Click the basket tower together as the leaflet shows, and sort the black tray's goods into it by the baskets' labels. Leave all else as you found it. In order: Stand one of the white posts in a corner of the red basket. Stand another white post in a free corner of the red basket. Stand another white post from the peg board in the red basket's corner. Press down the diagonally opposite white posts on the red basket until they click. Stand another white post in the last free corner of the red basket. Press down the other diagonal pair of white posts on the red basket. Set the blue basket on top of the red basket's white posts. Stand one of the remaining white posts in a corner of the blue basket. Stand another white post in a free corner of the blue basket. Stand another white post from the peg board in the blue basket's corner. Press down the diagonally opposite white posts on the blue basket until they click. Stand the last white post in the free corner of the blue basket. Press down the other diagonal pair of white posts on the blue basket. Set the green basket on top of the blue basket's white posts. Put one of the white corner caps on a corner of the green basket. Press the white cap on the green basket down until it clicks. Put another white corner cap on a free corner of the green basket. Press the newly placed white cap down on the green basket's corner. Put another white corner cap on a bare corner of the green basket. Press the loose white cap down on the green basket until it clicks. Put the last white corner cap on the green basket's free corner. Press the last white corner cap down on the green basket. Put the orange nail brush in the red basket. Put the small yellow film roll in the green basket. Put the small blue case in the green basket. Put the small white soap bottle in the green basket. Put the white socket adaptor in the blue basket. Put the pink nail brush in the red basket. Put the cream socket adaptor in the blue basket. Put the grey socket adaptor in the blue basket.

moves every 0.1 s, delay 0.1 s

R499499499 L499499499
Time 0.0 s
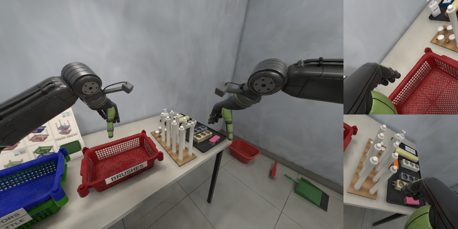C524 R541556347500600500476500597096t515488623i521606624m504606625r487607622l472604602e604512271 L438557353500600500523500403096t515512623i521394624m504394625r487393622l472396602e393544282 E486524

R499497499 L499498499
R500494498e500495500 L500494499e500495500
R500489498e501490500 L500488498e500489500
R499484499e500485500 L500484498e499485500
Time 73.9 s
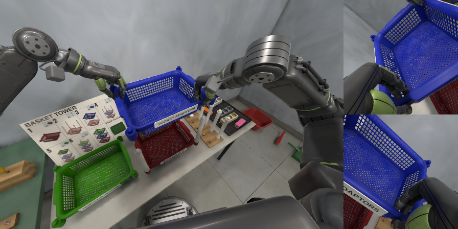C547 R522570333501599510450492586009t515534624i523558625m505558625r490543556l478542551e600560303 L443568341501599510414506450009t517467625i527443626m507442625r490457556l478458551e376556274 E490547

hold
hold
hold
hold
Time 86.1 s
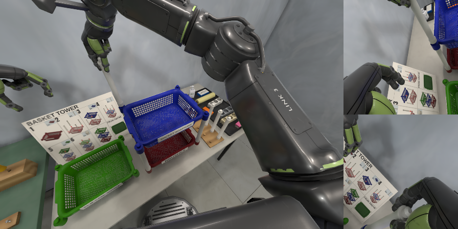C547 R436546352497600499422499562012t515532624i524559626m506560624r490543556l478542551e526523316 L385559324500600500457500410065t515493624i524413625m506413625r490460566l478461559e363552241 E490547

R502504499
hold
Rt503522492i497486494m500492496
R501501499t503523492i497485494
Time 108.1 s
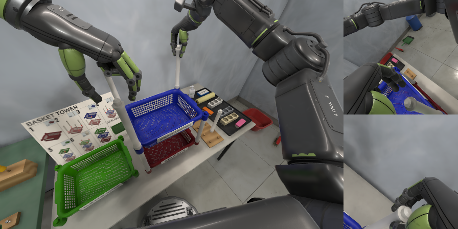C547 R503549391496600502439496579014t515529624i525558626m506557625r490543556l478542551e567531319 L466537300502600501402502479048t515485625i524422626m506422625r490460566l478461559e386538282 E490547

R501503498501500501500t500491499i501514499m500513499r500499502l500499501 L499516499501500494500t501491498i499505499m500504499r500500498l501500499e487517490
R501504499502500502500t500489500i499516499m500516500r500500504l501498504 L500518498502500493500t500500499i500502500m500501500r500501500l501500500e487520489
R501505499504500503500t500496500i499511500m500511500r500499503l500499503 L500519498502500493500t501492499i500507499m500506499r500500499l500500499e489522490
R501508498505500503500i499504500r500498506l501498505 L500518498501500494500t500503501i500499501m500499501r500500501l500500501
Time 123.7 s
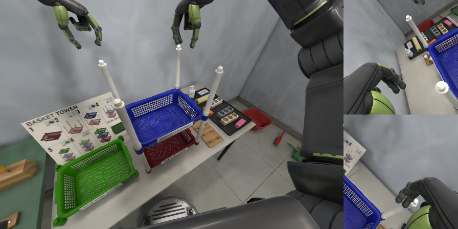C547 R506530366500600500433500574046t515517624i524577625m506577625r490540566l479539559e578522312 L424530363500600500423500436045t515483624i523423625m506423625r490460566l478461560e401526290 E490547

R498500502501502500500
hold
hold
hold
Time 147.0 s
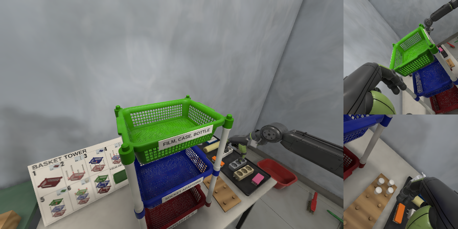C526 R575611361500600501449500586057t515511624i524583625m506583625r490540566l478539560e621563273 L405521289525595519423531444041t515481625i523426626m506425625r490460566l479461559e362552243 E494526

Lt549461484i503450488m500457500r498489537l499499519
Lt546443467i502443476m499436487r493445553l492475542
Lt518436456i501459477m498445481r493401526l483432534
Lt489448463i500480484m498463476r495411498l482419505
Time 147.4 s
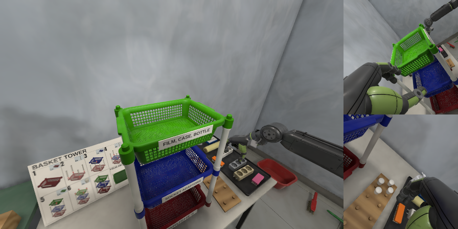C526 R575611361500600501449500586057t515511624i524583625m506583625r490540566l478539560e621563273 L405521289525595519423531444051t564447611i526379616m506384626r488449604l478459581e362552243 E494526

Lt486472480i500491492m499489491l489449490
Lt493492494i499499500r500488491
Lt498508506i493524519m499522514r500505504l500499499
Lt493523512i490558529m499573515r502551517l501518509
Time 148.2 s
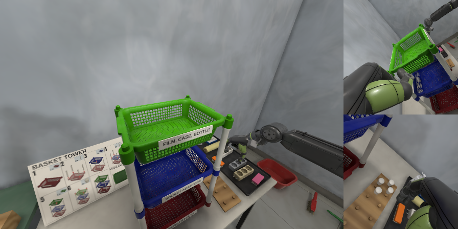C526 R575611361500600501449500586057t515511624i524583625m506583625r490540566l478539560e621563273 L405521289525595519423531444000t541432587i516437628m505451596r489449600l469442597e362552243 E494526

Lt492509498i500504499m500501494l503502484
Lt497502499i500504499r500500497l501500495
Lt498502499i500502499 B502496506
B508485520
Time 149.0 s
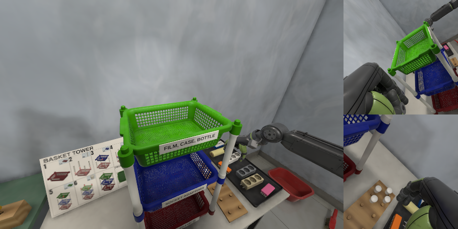C526 R577610362500600501449499586057t515511624i524583625m506583625r490540566l478539560e623563274 L406521290525595519423531444000t521456580i517452624m506456575r490460566l478461559e364552245 E494526

B522463552
B516473538
L491501494500500499500 B509487520
hold
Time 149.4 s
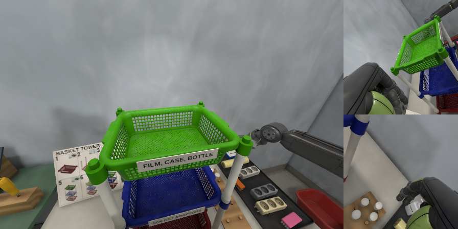C526 R574612361500600500449500586057t515511624i524583625m506583625r490540566l478539560e618563272 L405521289524595518423530444000t521456580i517452624m506456575r490460566l478461559e360552241 E494526

hold
hold
hold
hold
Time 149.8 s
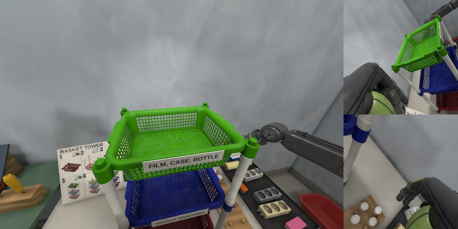C526 R575610361501600501449499586057t515511624i524583625m506583625r490540566l478539560e622563273 L405521289525595519423532444000t521456580i517452624m506456575r490460566l478461559e363552243 E494526

hold
hold
hold
hold
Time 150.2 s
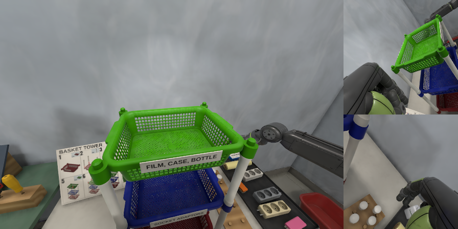C526 R575611361500600500449500586057t515511624i524583625m506583625r490540566l478539560e620563273 L405521289525595518423531444000t521456580i517452624m506456575r490460566l478461559e362552243 E494526

R499501500500501500500
R498515507500505500500
R496531515500510500500
R496542523500515500500
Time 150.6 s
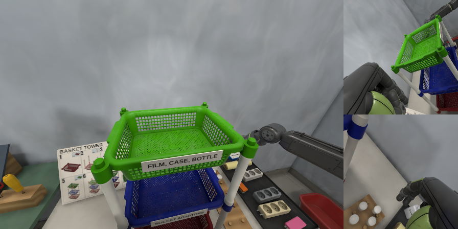C526 R575614363500600500452500588057t515511624i524583625m506583625r490540566l478539560e620564275 L405521289525595518423531444000t521456580i517452624m506456575r490460566l478461559e362552243 E494526

R497548527500520500500
R497552527500522500500
R496552527501523500500
R489551526501523500500e470523531
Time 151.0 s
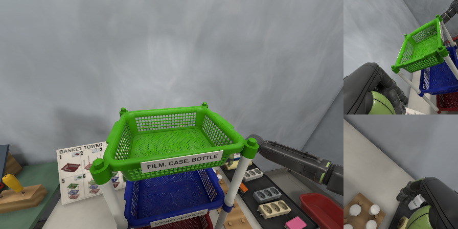C526 R573635374500600499477501597057t515511624i524583625m506583625r490540566l478539560e614571284 L405521289525595518423531444000t521456580i517452624m506456575r490460566l478461559e362552243 E494526

R483548523501521500500
R486544515501519500500
R492539507501515500500
R497522502501509500500
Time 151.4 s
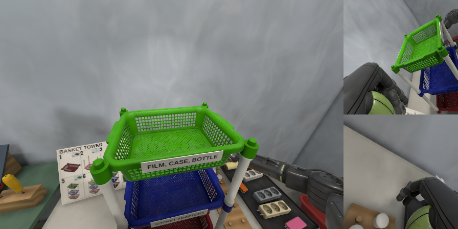C526 R568657383500600499508501600057t515511624i524583625m506583625r490540566l478539560e601582296 L405521289525595518423531444000t521456580i517452624m506456575r490460566l478461559e363552243 E494526

R499506500
hold
L501499499
hold
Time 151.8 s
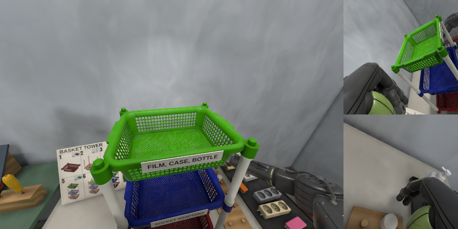C526 R567663384500600500516500599057t515511624i524583625m506583625r490540566l478539560e597585297 L405521289525595518423531444000t521456580i517452624m506456575r490460566l478461559e362552243 E494526

hold
R501499500
hold
hold
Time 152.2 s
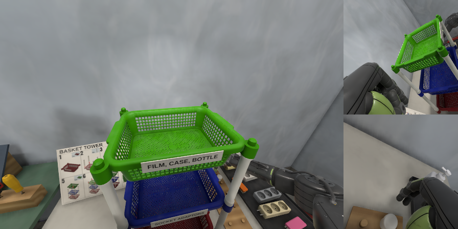C526 R567663385500600500516500599057t515511624i524583625m506583625r490540566l478539560e597585297 L405521289525595518423531444000t521456580i517452624m506456575r490460566l478461559e362552243 E494526

R501499499
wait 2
R502510498t500505500i500495500m500495500
R504522497
R503525498t500505500i500495500m500495500
R500521499t500504500i500495500m500495500
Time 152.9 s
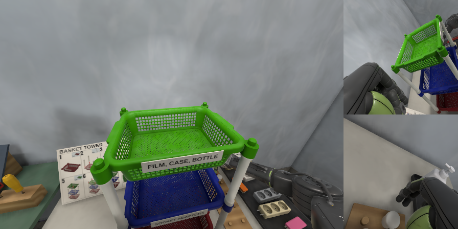C526 R568668384500600500516500599050t515514625i524579625m506579625r490540566l478539560e596588297 L405521289525595518423531444000t521456580i517452624m506456575r490460566l478461559e363552243 E494526

R500511499t500504500i500495500m500495500
Rt500504500i500495500m500495500
Rt500504500i500495500m500495500
R500499499t500504500i500495500m500495500
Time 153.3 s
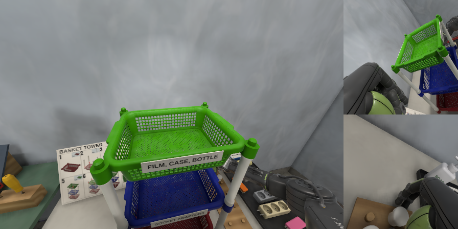C526 R568674384500600500516500599040t515519625i523573625m506573625r490540566l478539560e594591297 L405521289525595518423531444000t521456580i517452624m506456575r490460566l478461559e363552243 E494526

Rt500504500i500495500m500495500
Rt500505500i500495500m500495500
Rt500505500i500495500m500495500
Rt500505500i500495500m500495500
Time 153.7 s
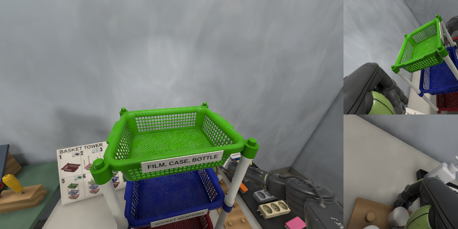C526 R568674384500600500516500599029t515523625i524567625m506567625r490540566l478539560e594591298 L405521289525595518423531444000t521456580i517452624m506456575r490460566l478461559e362552243 E494526

Rt500505500i500495500m500495500
Rt499500500i500495500m500500499
R501497499t500506498i500498499m500497498
R501490499t501514496i499495498m500494497r500500497l501501498
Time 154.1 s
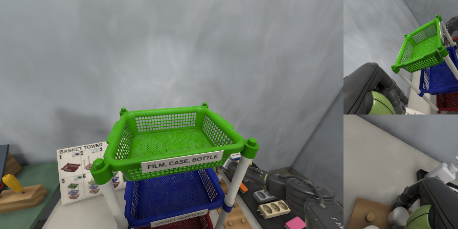C526 R568674384500600500516500599023t515525625i524562626m506564626r490540566l478539560e594591298 L405521289525595518423531444000t521456580i517452624m506456575r490460566l478461559e363552243 E494526

R501481499t502520494i499494497m499491497e507488501
R501468498500498500500i499492497r500500497l501500497
R502457496500495500500t501516496r500500497l501500497
R503447494500493500500m500491497
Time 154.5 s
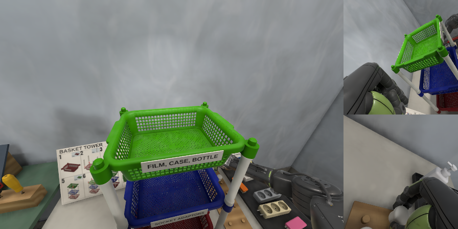C526 R568666384500600500515500599019t515529624i524562625m506563625r490540563l479540558e597586297 L405521289525595518423531444000t521456580i517452624m506456575r490460566l478461559e363552243 E494526

R504440492500492500500t501517495i498491497m500490496r500500497l500500498
R503436490499492500500r500500497l500500498e520468489
R502435489499492500500l500500498
R501435488500492500500r500501497l500501498
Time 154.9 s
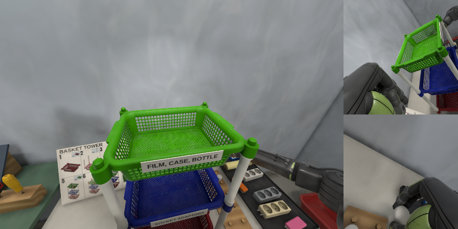C526 R569641381500600500504500600018t515529624i524562625m506563625r490540560l479540555e607574292 L405521289525595518423531444000t521456580i517452624m506456575r490460566l478461559e362552243 E494526

R500435487500492500500
R499435487499492500500
R498435486499492500500r500501499l500501498
R497436484500492500500e504479494
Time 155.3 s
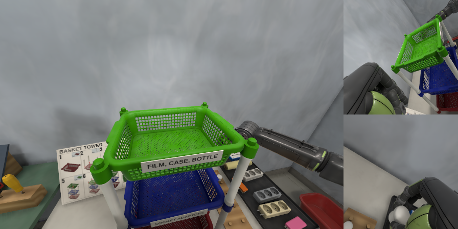C526 R569612376500600501492499600018t515529624i524562625m506563625r490541557l478541553e613564287 L405521289525595518423531444000t521456580i517452624m506456575r490460566l478461559e362552243 E494526

R495436483500492500500e501478498
R493437482499493500500r500501499e499480500
R491438481499492500500e497481502
R488439479500492500500
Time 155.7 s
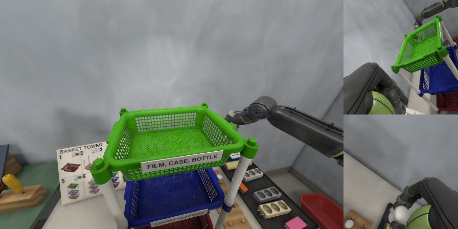C526 R566584369500600500480500598018t515530624i524562625m506563625r490542557l478541551e614555285 L405521289525595518423531444000t521456580i517452624m506456575r490460566l478461559e362552243 E494526

R485441477500493500500
R480443475500492500500
R477446473499492500500
R472450470499492500500e486474508
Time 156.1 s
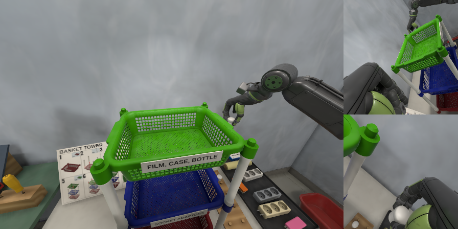C526 R559558359500600501468499595018t515530624i524562625m506563625r490542556l478541551e611547287 L405522289525595518423531444000t521456580i517452624m506456575r490460566l478461559e362552243 E494526

R467454467500492500500
R463460465500493500500
R460465464500493500500
R456471463500492500500
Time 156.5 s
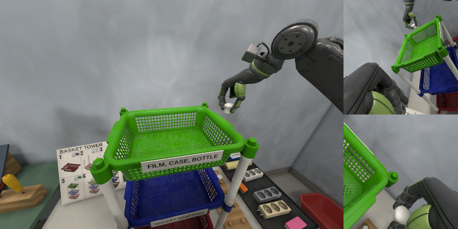C526 R545538346500600500458500591018t515530624i524562625m506563625r490542556l478541551e605536290 L405521289525595518423531444000t521456580i517452624m506456575r490460566l478461559e363552243 E494526

R454476462500492500500
R452481462499492500500e474475508
R451485461499492500500e472475507
R450488461500492500500e470478507
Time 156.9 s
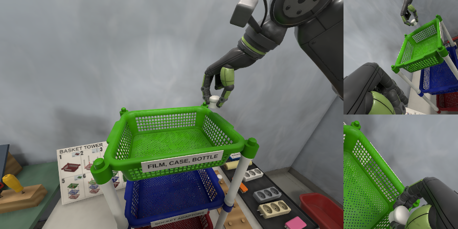C526 R524527330500600500447500585018t516530624i524562625m506563625r490542556l478541551e595526294 L405521289525595518423531444000t521456580i517452624m506456575r490460566l478461559e363552243 E494526

R449492462500492501500e468479507
R449495462500492501500e465480506
R449497463500492500500e463481505
R449500464500491500500e460482503 L502499499
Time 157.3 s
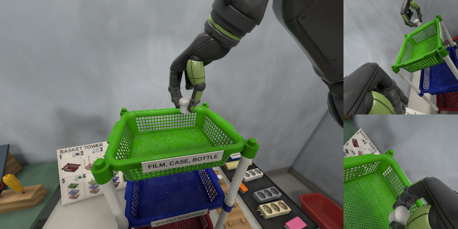C526 R500524313500600500437500578018t516530624i524562625m506563625r490542556l478541551e581516297 L405521289525595518423531444000t521456580i517452624m506456575r490460566l478461559e363552243 E494526

R449502463499491501500
R450505464499491501500
R454508468500492501500
R464515475500494501500
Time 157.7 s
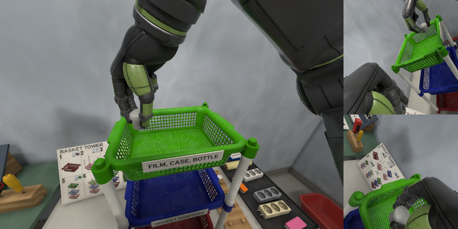C526 R477525298501600500427501568018t516530624i524562625m506563625r490542556l478541551e562509298 L405522289525595518423531444000t521456580i517452624m506456575r490460566l478461559e363552243 E494526

R477520483500496501500
R490514492
hold
hold
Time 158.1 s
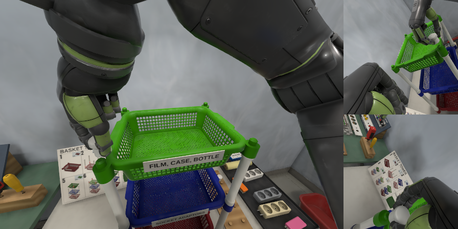C526 R465532290500600500423500563018t516530624i524562625m506563625r490542556l478541551e553508299 L406522289525595518423531444000t521456580i517452624m506456575r490460566l478461559e364552244 E494526

hold
R501499498
hold
R499501497501500500500
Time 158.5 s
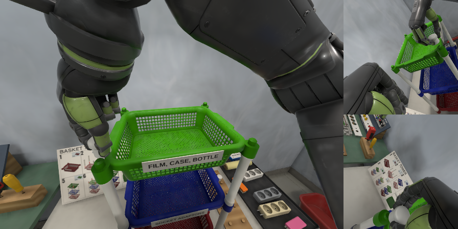C526 R465532290500600500423500563018t516530624i524562625m506563625r490542556l478541551e553508299 L406521289525595518423531444000t521456580i517452624m506456575r490460566l478461559e363552243 E494526

R497504495503500502500
R497506494504500502500
R499507496
R501508498
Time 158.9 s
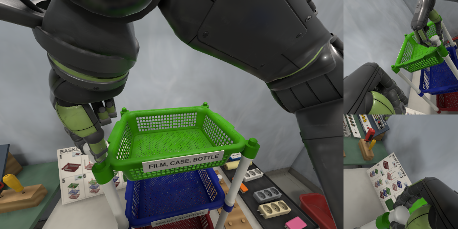C526 R463533289498600503423497563018t516530624i524562625m506563625r490542556l478541551e552508299 L406521289525595518423531444000t521456580i517452624m506456575r490460566l478461559e363552243 E494526

R501507499
R501506499e501500500
R502506499
R502504499
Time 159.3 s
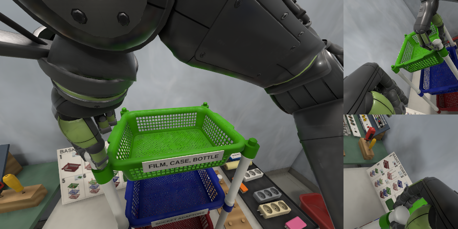C526 R463537289498600504423496563018t515530624i524562625m506563625r490542556l478541551e552509300 L406521289525595518423531444000t521456580i517452624m506456575r490460566l478461559e363552243 E494526

hold
hold
hold
Rt500513497i499493498m500492497
R501499499t500504499i499498499m500497499
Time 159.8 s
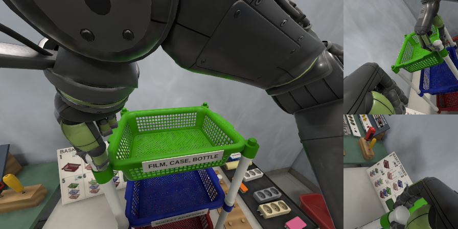C526 R463538289498600504423496563018t516530624i524562625m506563625r490542556l478541551e553509300 L406521289525595518423531444000t521456580i517452624m506456575r490460566l478461559e363552244 E494526

Rt500499500i500501500m500501500
Rt500497500i500503500m500503500
Rt500496500i500505500m500505500
Rt500483500i501519500m500519500r500500503l500500503
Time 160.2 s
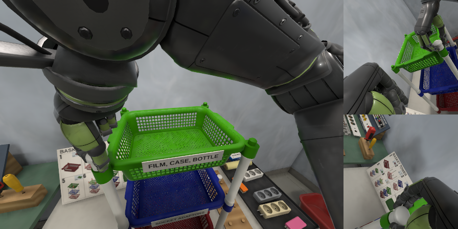C526 R463538289498600504423496563022t515527624i524563625m506565625r490542556l478541551e553509300 L406521289525595518423531444000t521456580i517452624m506456575r490460566l478461559e363552243 E494526

R502498499t500486500i500517500m500517500r500499504l500499503
R502496499t500490500i500512500m500511500r500500505l501498506
R502490499r500500504l500499503 L505499499
R501484498r499500504 L509499499
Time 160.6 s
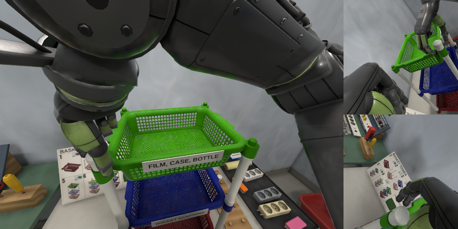C526 R463537289498600504423496563054t515513624i524581625m506582625r490542560l478540554e553509300 L406521289525595518423531444000t521456580i517452624m506456575r490460566l478461559e363552243 E494526

R501476498l500500502 L511499499
R504471500 L511499498500501500500
R515472508r500500502 L512500498
R528477516l501500502 L513500499
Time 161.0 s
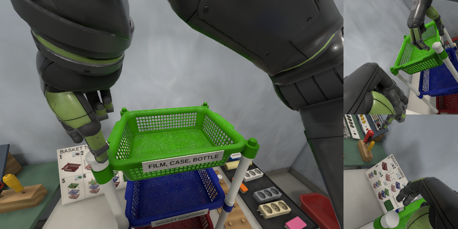C526 R464528289498600504423496564055t515512624i524581625m506582625r489542564l478540557e552506297 L409522289525595518423531445000t521456580i517452624m506456575r490460566l478461559e363551244 E494526

R541482525r500499501 L514499500
R550485531499501499500e536511503 L515498500500501500500
R553489533498502498500r500499501e537512501 L516499500
R553493532497503497500l500499500 L516499499
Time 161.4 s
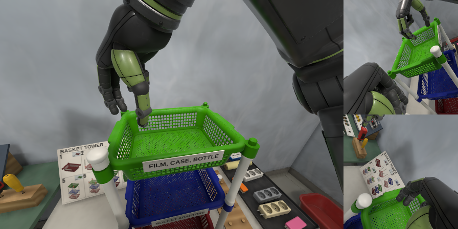C526 R480520300499600503423497564055t515512624i524581625m506582625r490541565l479540559e565509298 L415522289525595518422531445000t521456580i517452624m506456575r490460566l478461559e364551246 E494526

R554497531497504496500 L515499498
R554500532497504495500 L515499498500501500500
R554505532496504494500e529513495 L517499499
R555509532495504494500e531510490 L519500499
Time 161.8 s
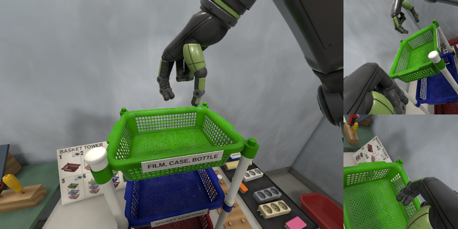C526 R503518314504600498427504568055t515512624i524581625m506582625r490540566l479539559e579516298 L421522289525595517422531446000t521456580i517452624m506456575r490460566l478461559e364550248 E494526

R555513530495504495500e529512491 L519500499500501500500
R554517528495503495500e527512489 L519500499
R552523527495503495500e525514490 L518501499
R550527525496504496500e523519493 L518501499500501500500
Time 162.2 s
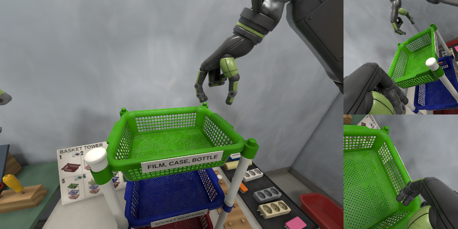C526 R528525327511599489431516571055t515512624i524581625m506582625r490540566l478539559e592522293 L428522289526595517421531447000t521456580i517452624m506456575r490460566l478461559e365549251 E494526

R548531524497504496500e522523495 L517501499
R547535523497503497500e521524495 L517501499
R544538522498503498500e521525493 L518501499501501500500
R542542521499504499500e521525490 L518501498
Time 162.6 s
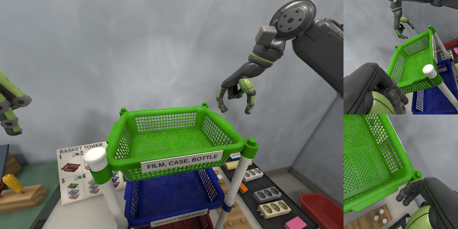C526 R549539338516597482436524573055t515512624i524581625m506582625r490540566l478539559e602531290 L436523289526595517421531448000t521456580i517452624m506456575r490460566l478461559e366548255 E494526

R539545519500504499500 L518500498500501500500
R536547518501503500500 L517499499
R532549517502503502500 L517499499
R529552517503504502500 L517498499500501499500
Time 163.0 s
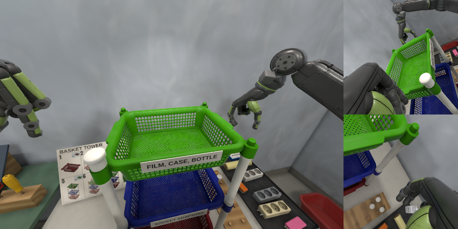C526 R567559347516597481440525576055t515512624i524581625m506582625r490540566l478539559e611543285 L444524289525595517420530449000t521456580i517452624m506456575r490460566l478461559e368546259 E494526

R525554517504504503500 L516497499
R520556516505503504500 L515498499500501500500
R516557516505503504500 L515498499
R511558516506503504500 L514497498
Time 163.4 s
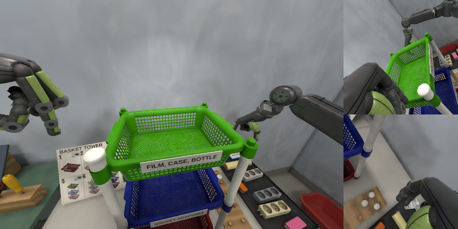C526 R578584355511598485444519581055t515512624i524581625m506582625r490540566l478539559e617554279 L451523289526595516419530450000t521456580i517452624m506456575r490460566l478461559e371543264 E494526

R506559516506504503500 L513498498e505493505
R501559515506504504500e501514499 L512499499500501500500
R497560515506504504500 L511499499
R494560515506504503500 L510500499
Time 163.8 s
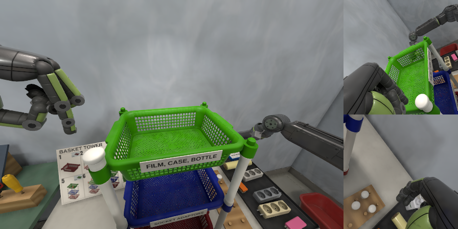C526 R582611363505600492447509585055t515512624i524581625m506582625r490540566l478539559e619562277 L457522289526595516419530450000t521456580i517452624m506456575r490460566l478461559e373540267 E494526

R490560515505504503500 L509503499
R488559515504503503500 L508503499
R486559513503503502500 L506504498501501499500
R485557512502504501500e481522521 L504505498
